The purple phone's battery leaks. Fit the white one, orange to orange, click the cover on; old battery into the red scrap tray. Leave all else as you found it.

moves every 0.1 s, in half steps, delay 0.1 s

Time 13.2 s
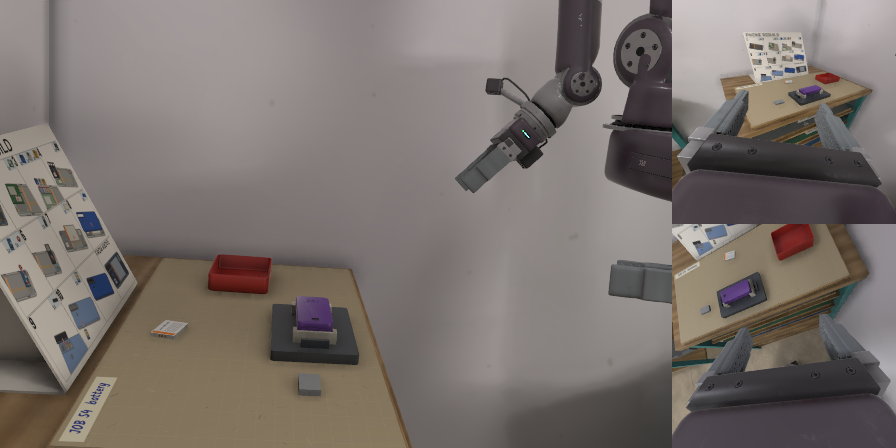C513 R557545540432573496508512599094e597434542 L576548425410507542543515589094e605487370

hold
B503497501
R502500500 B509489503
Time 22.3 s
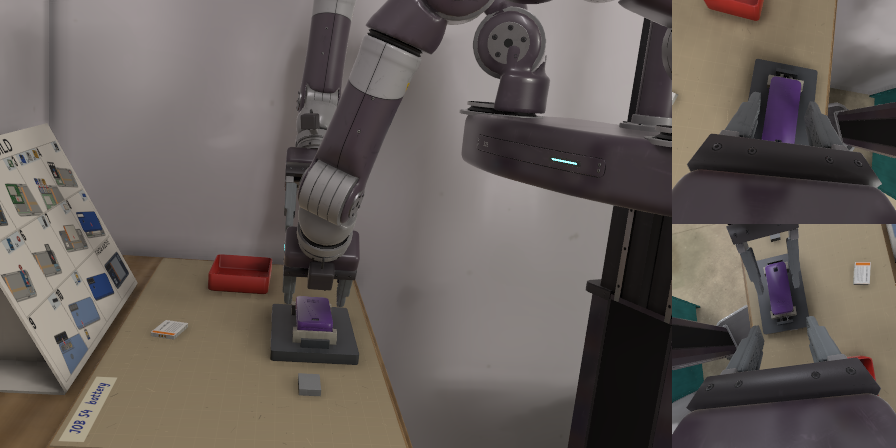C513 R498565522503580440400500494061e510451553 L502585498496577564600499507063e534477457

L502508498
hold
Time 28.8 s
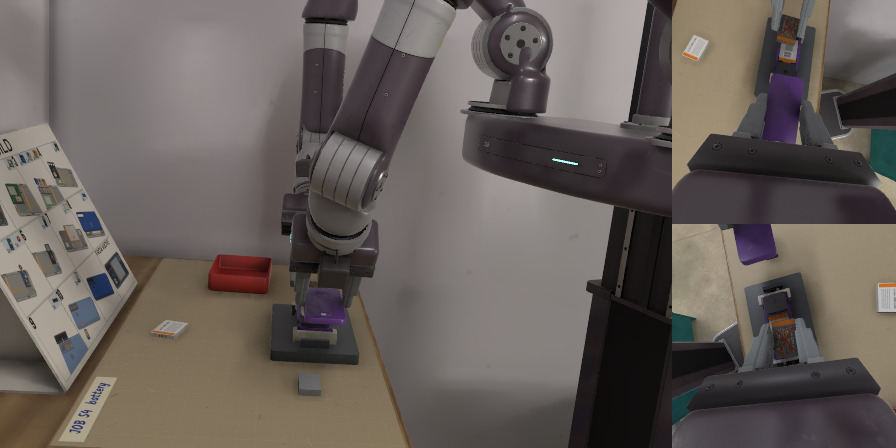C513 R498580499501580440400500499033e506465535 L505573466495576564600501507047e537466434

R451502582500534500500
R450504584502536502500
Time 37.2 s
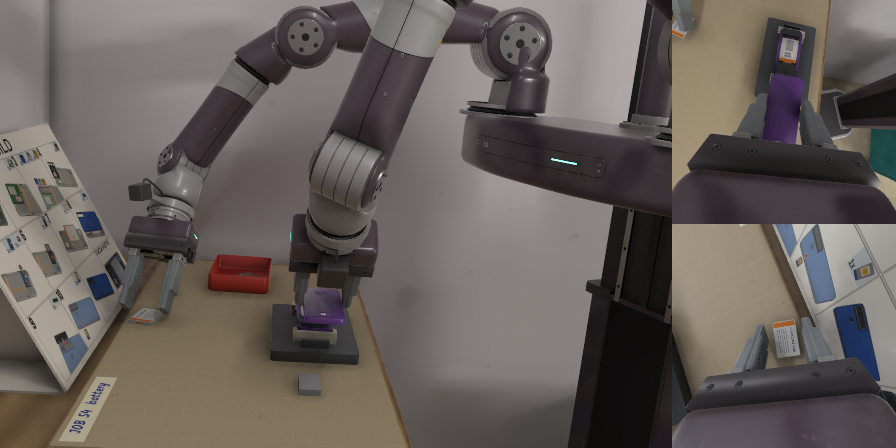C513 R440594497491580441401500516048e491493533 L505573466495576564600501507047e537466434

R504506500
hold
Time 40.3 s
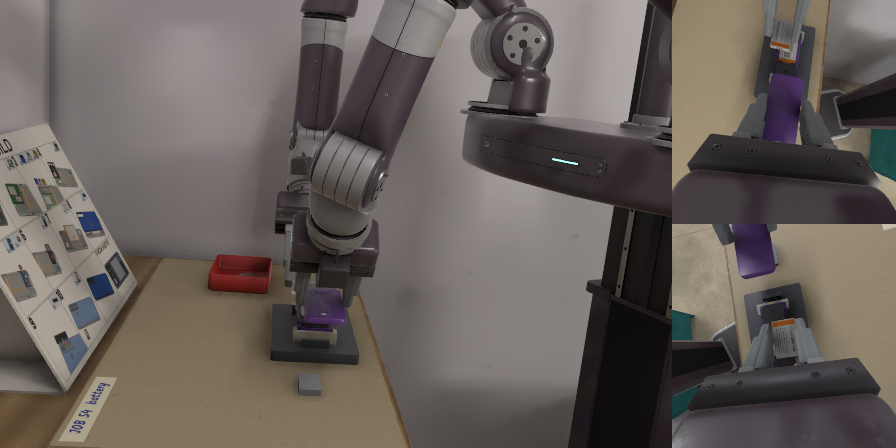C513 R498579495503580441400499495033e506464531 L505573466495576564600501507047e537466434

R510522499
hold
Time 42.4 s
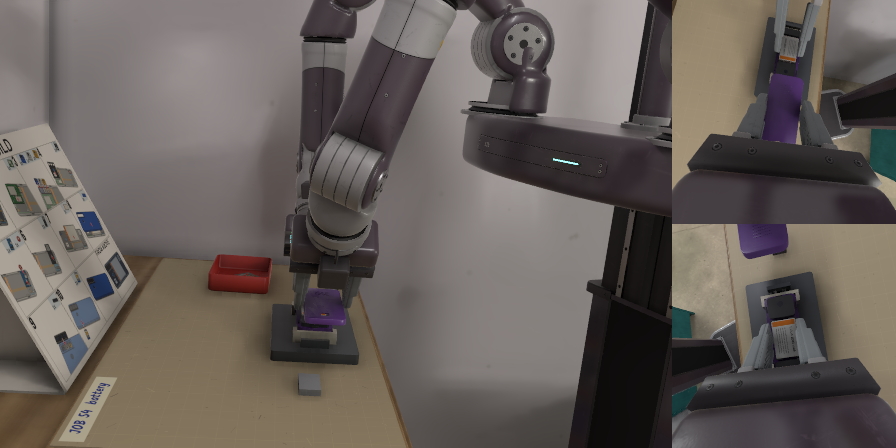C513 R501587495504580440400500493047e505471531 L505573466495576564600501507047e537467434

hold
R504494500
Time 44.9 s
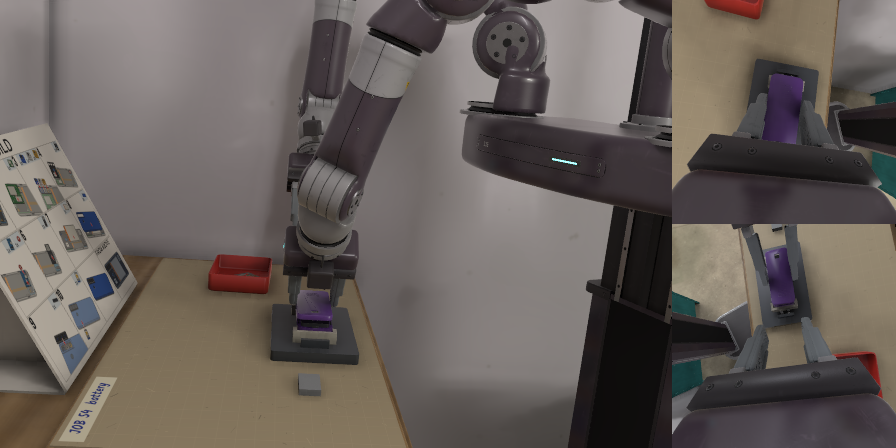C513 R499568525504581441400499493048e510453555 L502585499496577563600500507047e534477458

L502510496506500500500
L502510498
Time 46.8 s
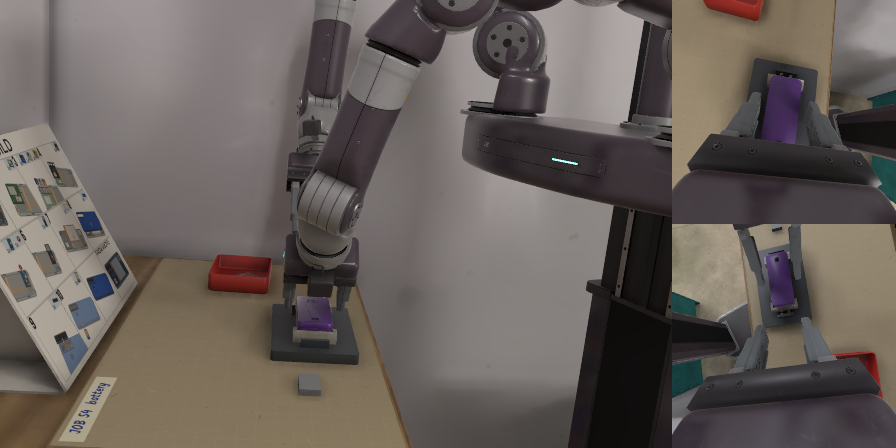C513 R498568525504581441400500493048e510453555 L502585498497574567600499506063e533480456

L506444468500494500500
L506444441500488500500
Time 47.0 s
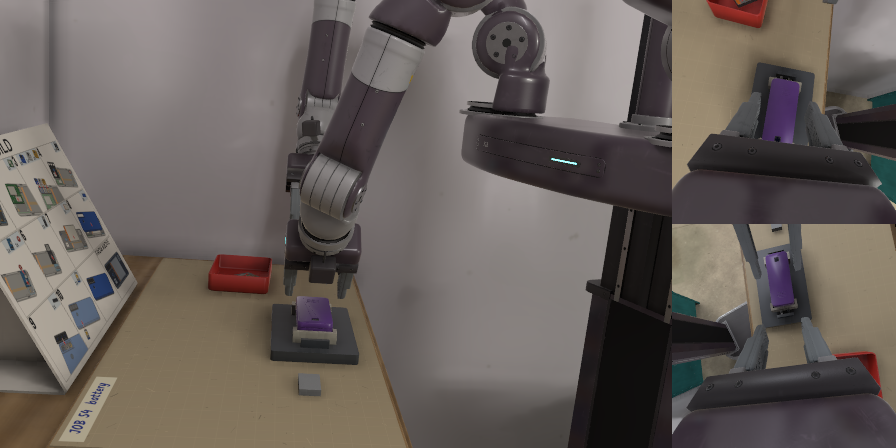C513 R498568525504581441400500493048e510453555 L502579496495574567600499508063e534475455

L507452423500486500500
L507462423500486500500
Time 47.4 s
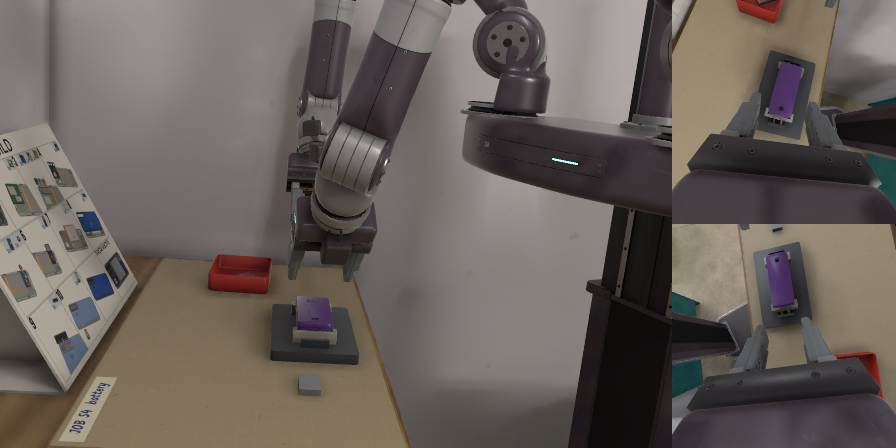C513 R499568525504581441400500493048e510453555 L503570481488574566598500518063e538464446

L504486470500494500500
L503492484
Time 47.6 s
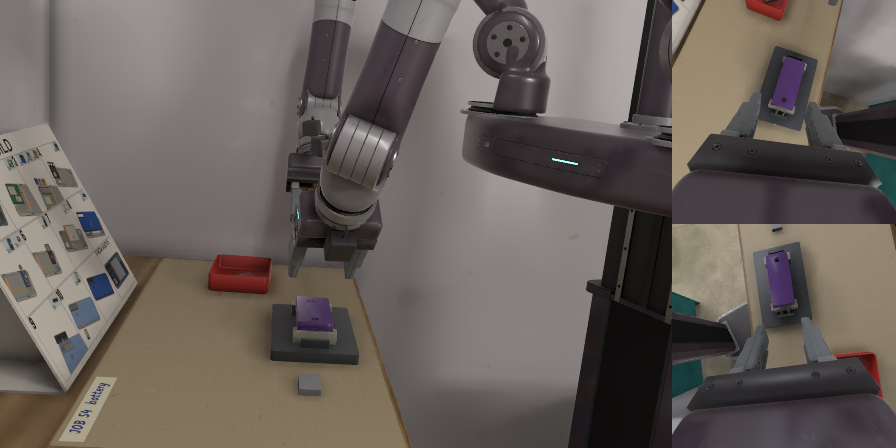C513 R498568525504581441400500493048e510453555 L503568477486574566598500521063e539462442

hold
hold
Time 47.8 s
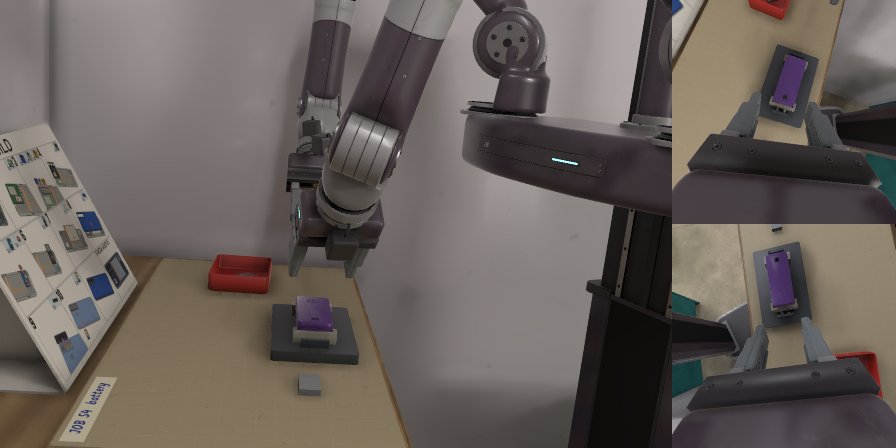C513 R498568525504581441400500493048e510453555 L503567476486574565598500522063e540461441

hold
hold
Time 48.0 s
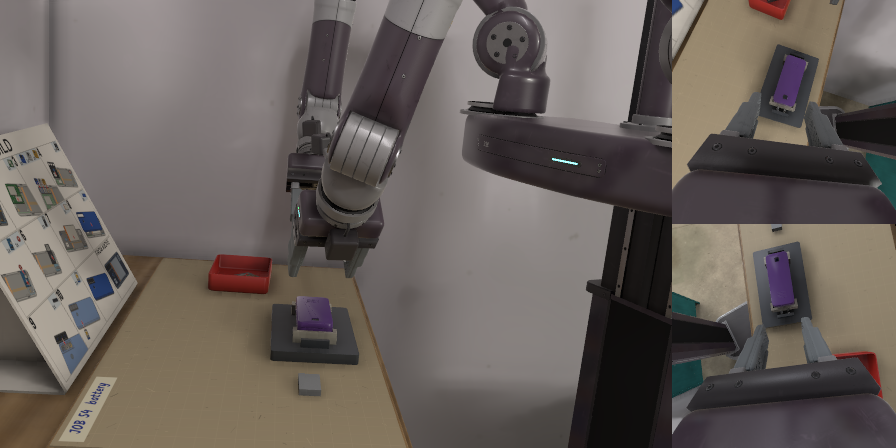C513 R498568525504581441400500493048e510453555 L503567476486574565598500522063e540461441

hold
hold
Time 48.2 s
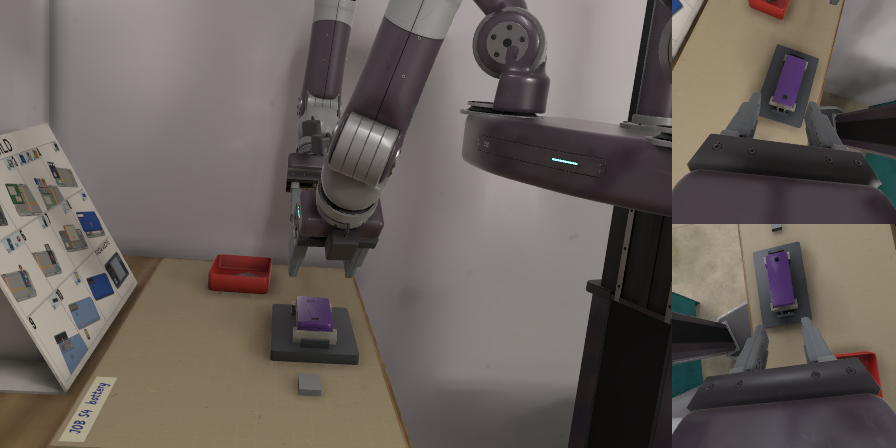C513 R498568525504581441400500493048e510453555 L503567476486574565598500522063e540461441

hold
hold
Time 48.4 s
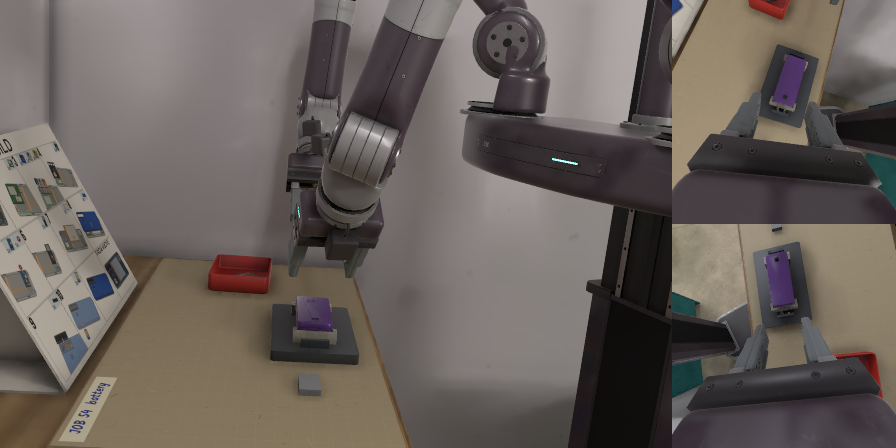C513 R498568525504581441400500493048e510453555 L503567476486574565598500522063e540461441

hold
hold
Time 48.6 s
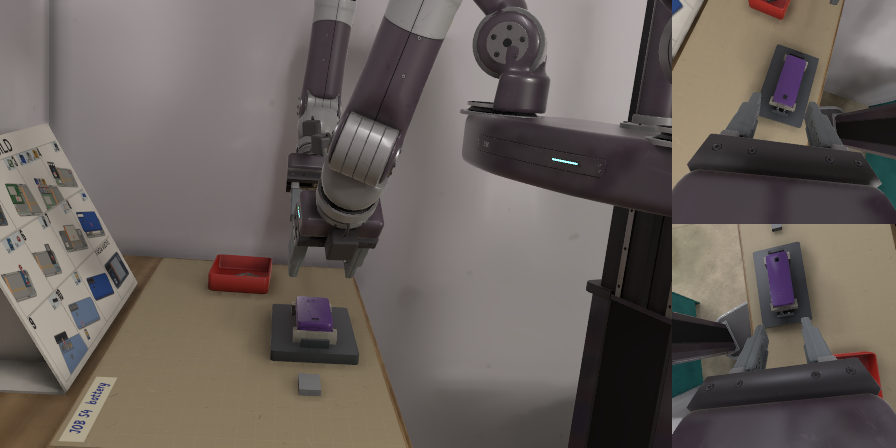C513 R498568525504581441400500493048e510453555 L503567476486574565598500522063e540461441

done
